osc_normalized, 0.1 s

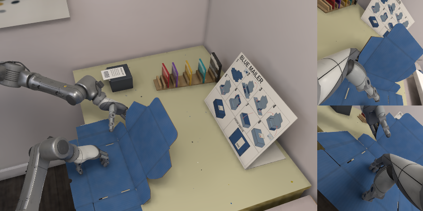R 514 23 19, -1 0 -100, 97 25 -1, 77, tips 11 4 134, 25 98 136, 6 96 135, -11 98 131. L 677 99 108, 3 -93 -36, -85 -21 48, 104, tips 9 10 133, 25 -113 134, 6 -113 135, -11 -113 131. Base. Camera 534 -736 1074, 23 67 -71, 95 -32 1

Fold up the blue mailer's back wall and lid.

[0.000, 0.000, 0.000, 0.000, 0.000, 0.000, -0.60, 0.000, 0.000, 0.000, 0.000, 0.000, 0.000, -0.002, 0.009, -0.003, 0.000, 0.000, 0.000, -0.050, 0.001, 0.005, 0.042, -0.100, -0.044, -0.97, 0.000, 0.000, 0.000, -0.004, 0.014, 0.003, 0.000, 0.000, 0.000, 0.000, 0.000, 0.000, 0.000, 0.000, 0.000]
